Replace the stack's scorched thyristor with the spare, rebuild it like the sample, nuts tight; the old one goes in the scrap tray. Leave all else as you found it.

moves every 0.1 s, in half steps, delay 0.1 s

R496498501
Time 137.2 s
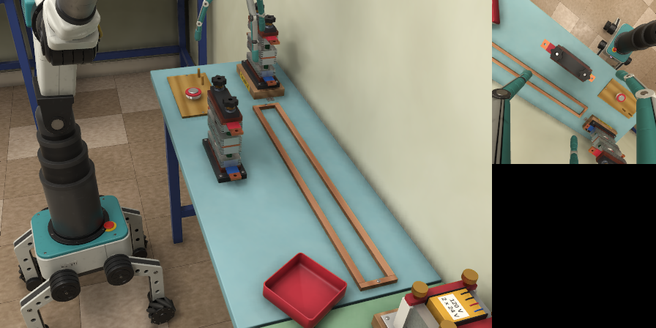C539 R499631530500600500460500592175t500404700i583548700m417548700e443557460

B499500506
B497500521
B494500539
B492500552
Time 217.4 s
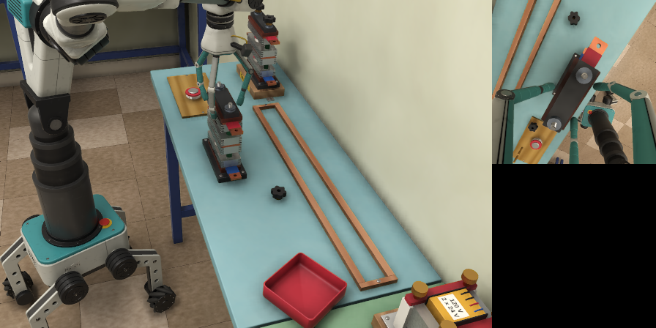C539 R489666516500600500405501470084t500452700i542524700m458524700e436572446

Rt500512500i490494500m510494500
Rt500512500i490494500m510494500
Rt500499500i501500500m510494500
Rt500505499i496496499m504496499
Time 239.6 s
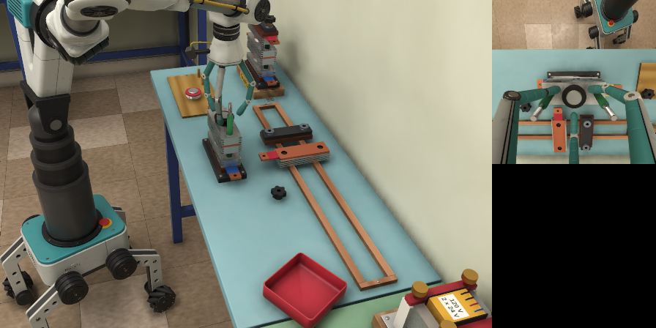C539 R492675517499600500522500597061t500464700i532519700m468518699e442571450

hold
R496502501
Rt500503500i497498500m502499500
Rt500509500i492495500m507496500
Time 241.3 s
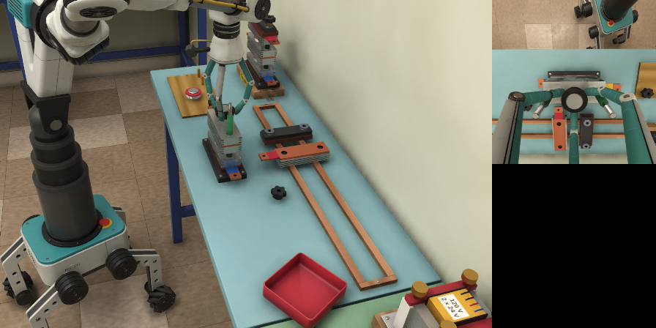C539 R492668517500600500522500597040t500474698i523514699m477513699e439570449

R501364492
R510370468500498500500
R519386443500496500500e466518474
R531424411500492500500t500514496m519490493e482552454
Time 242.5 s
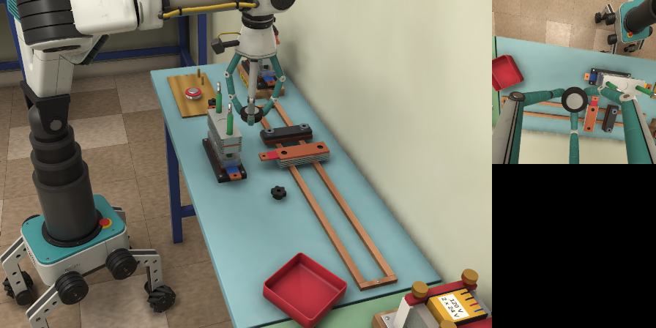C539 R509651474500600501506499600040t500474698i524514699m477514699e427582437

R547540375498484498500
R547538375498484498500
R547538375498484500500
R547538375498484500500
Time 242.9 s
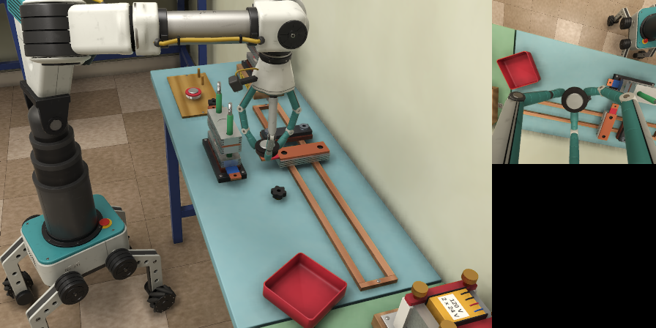C539 R517658453500600501496499600040t500474698i524514699m477514699e429587435

R547538375498486498500
R547540375498486498500
R547540375498484498500
R545544377498484498500
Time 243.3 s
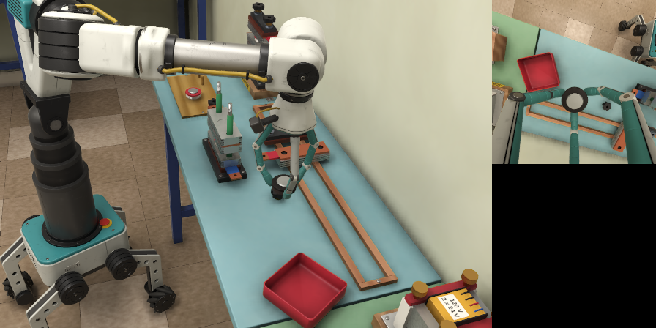C539 R525665433500600501488499599040t500474698i524514699m477514699e435592435

R545550381498484498500
R539566392498486498500
R535582407498488498500
R525598430
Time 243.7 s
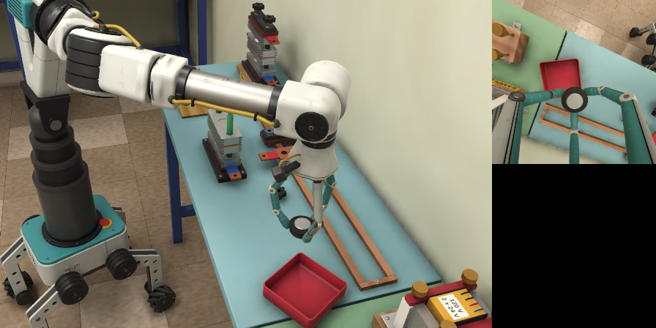C539 R533676414500600501480499598040t500474698i524514699m477514699e444600435

R516604454
R507590475
R500566488
R498536498
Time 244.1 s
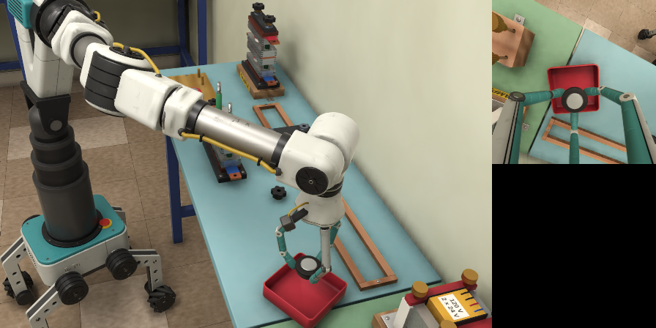C539 R536692408500600500478500598040t500474698i524514699m477514699e449608436

R496514501500500500500
hold
hold
hold
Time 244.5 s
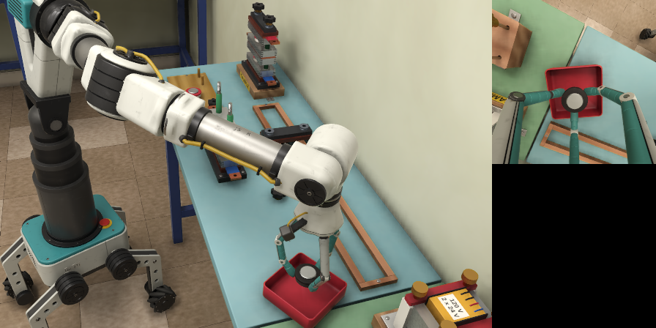C539 R536694408500600500478500598040t500474698i524514699m477514699e449608436

Rt500513497i479487493m518489494
hold
R496498502
R497512504
R497528504e514528502
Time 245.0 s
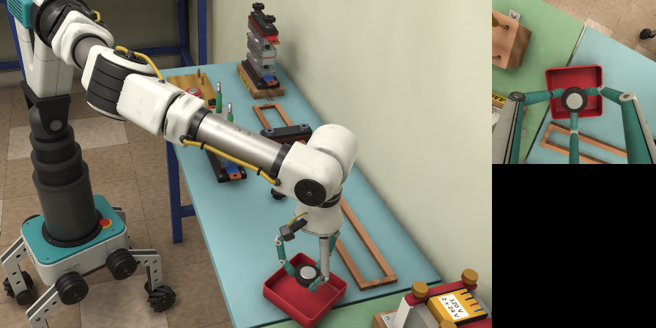C539 R536695408500600500478500598040t500474699i524513699m477513699e449608436

R497546504e516534502
R497552504
R496546502
R496532502t500510498i484491495m514492496
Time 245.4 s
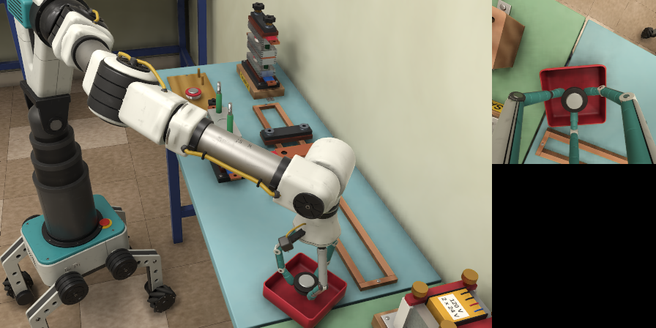C539 R536703408500600500478500598040t500474699i524513699m477513699e450612435

R496518502t500503499i495497499m505497499
Rt500499500i501500500m499500500
Rt500499500i501501500m499501500
Rt500499500i501501500m499501500
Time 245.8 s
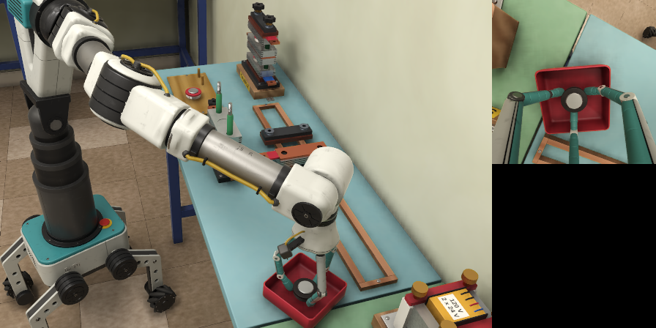C539 R536706408500600500478500598045t500471699i526515699m475514699e451613435

Rt500498500i502501500m499501500
Rt500495500i505503500m496503500
Rt500495500m495503500
Rt500496500
Rm497501500
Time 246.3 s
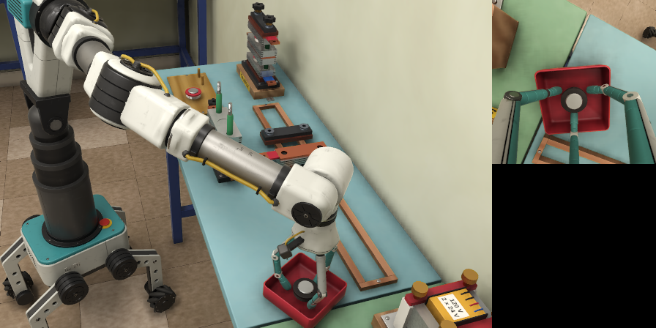C539 R535706408500600500478500598055t500466699i530517699m472517699e451613435

Rm497501501
Rm497501501
Rt500499501m497502501
hold
Rm498501500
Rm498501500
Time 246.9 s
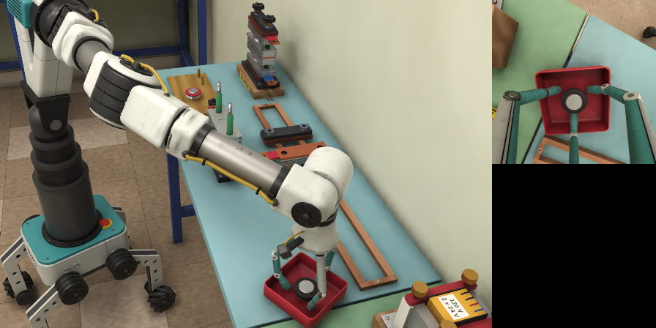C539 R536706408500600500478500598058t500464700i531517699m469518700e451613435

hold
R496486501t500499500i501501500m496502500
R496468501
R496438502i501501500
R495406507m501500500
R490382517m502499500
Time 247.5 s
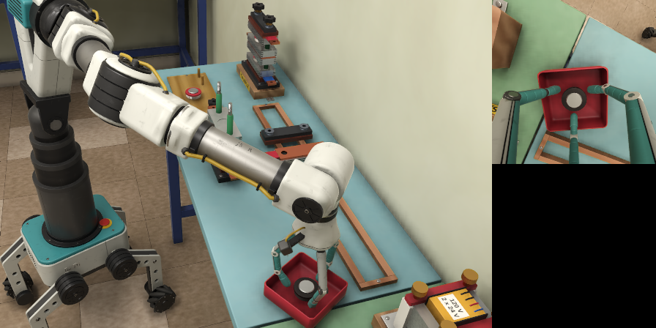C539 R536700408500600500478500598062t500463700i531518699m466520700e450610435

R482370535
R473378560500494500500e469456498
R464394585500488500500e455460494
R457418608500482500500
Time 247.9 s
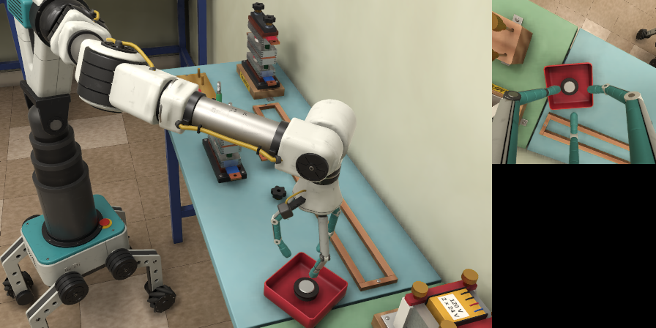C539 R533681414500600500477500597061t500463700i532518699m468519700e443601434

R451442623500478500500
R446462632500478500500
R445472636502476500500
R443478638502476502500
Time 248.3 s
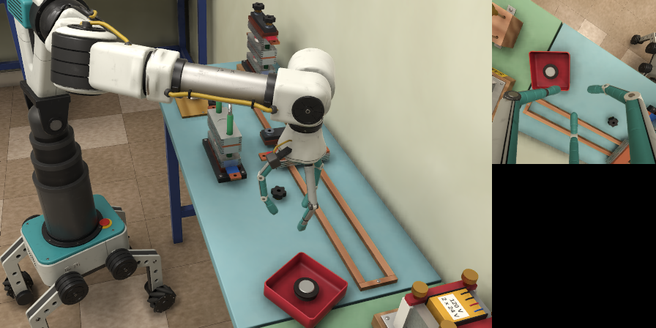C539 R526672434501600499466501594061t500463700i532518699m468519700e434594434

R443478638502476502500e477490497
R445480638502478502500
R445478636502478500500
R445478636502478500500
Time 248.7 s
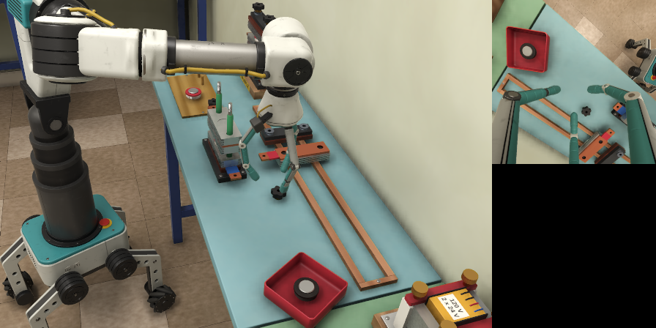C539 R517669456500600499453501589061t500463700i532518699m468519700e430591433

R445478636502476500500
R445478638502476502500e519504504
R445480638502476502500e529508506
R445480638502478502500e539510507
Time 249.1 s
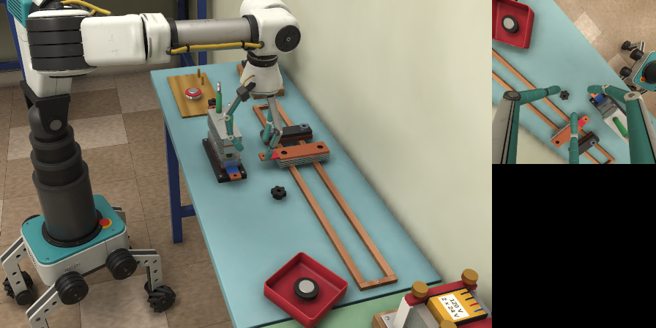C539 R509666479501600499442501582061t500463700i532518699m468519700e431590434

R445480636502478502500e548510510
R443478636500478500500e560514515
R443478636500476500500
R445478638502476500500
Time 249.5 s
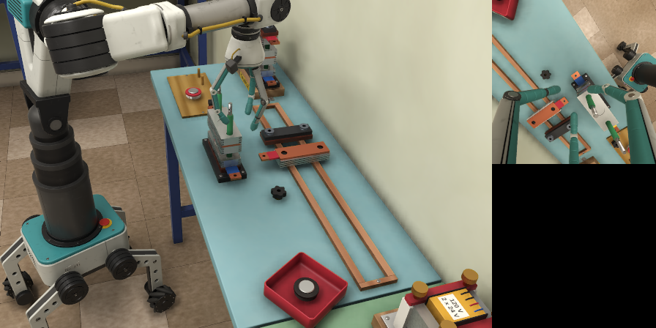C539 R500663501501600499432501574061t500463700i532518699m468519700e441592437

R445480638502476502500
R448480630502478502500
R452482617502480502500e587506549
R457482606502482500500e557462555
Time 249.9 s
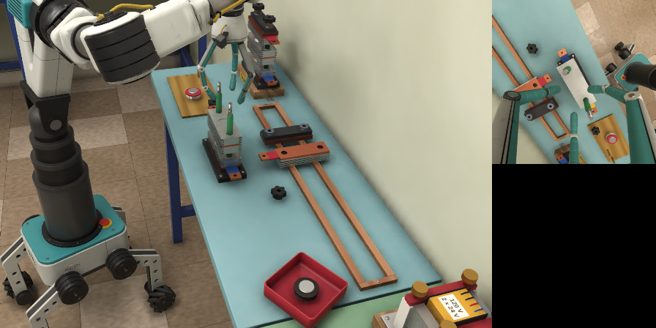C539 R492660523500600499423501564061t500463700i532518699m468519700e457595444

R456480610502482500500e537416570
R451478621502480500500
R448480634502478500500
R447480638502478500500
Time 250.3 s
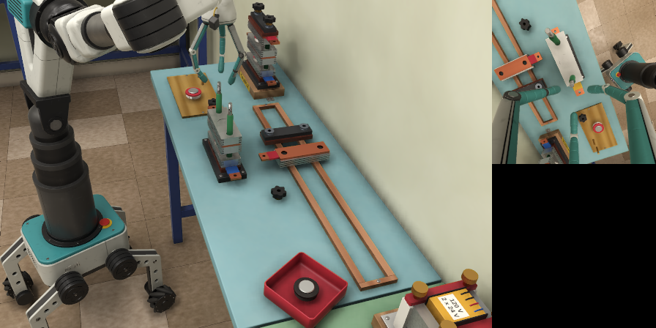C539 R485657541500600499417501556061t500463700i532518699m468519700e462577458

R445480640502476500500
R445480640502476502500
R445482640502476502500e528438627
R445484640502476502500e546470623
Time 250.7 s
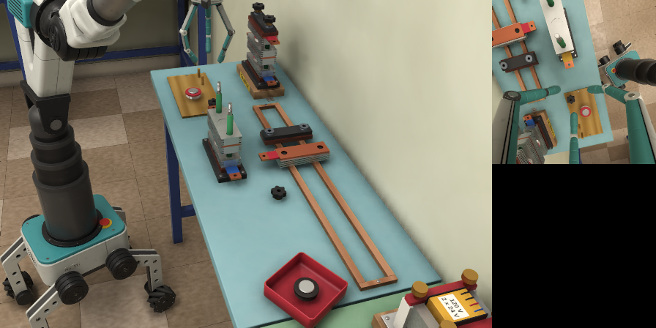C539 R477654563500600499410501544061t500463700i532518699m468519700e466561481

R447500636504478499500e564502621
R448524630504480499500e578530621
R455560609502484502500e587554610
R466594583502490502500e591578595
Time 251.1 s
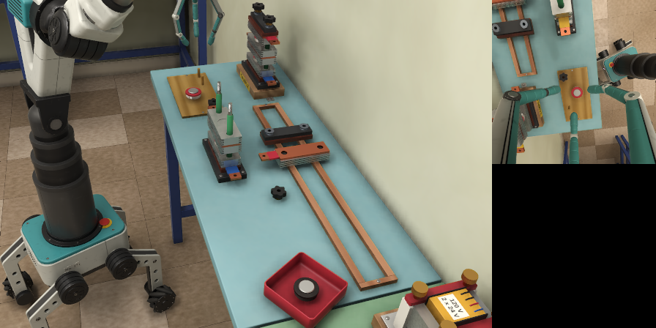C539 R468655585501600499405501533061t500463700i532518699m468519700e476562503

R476620551e592602573
R487636528e581602550
R493638511e561586539
R496634502e543566535
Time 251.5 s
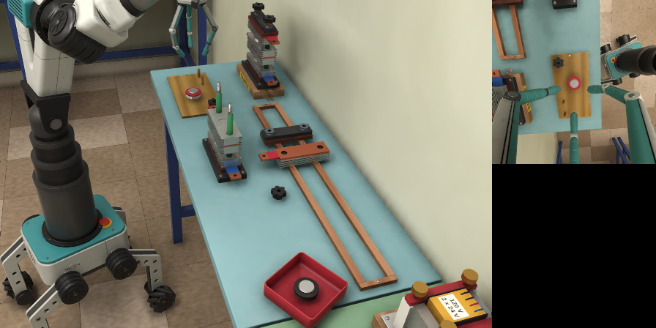C539 R465675594500600499405500530061t500463700i532518699m468519700e489576514

R494614501e529548535
R494588499e521538526
R496554501
hold
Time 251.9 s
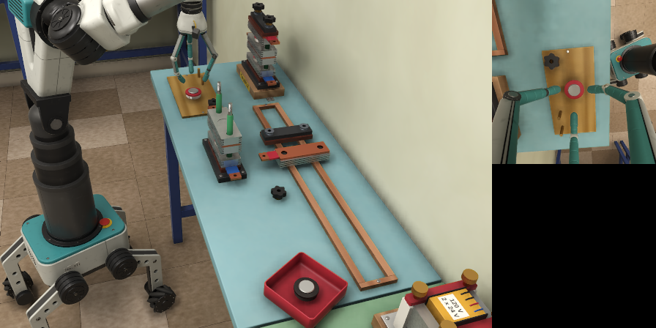C539 R465693594500600500405500530061t500463700i532518699m468519700e493583520

R498508500
hold
hold
hold
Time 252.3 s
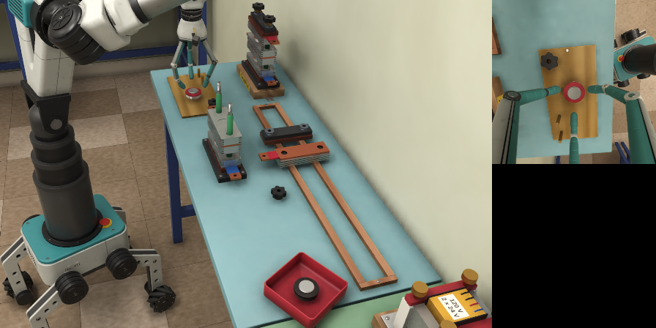C539 R465695594500600500405500530061t500463700i532518699m468519700e494583520

R498510500
R498522498
R496534499
R496538499
R498536498
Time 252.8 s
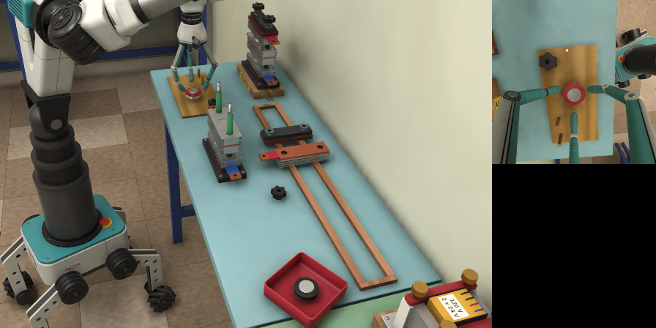C539 R465699594500600500405500530061t500463700i532518699m468519700e494585522

R498532500
R498520500
R498510500
hold
